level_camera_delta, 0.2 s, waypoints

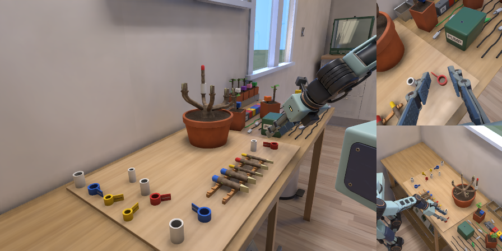R 293 298 756, -21 73 65, 95 0 31, 43. Camera 376, -1 33 94, 100 4 0

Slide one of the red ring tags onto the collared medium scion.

R500512499500500500500
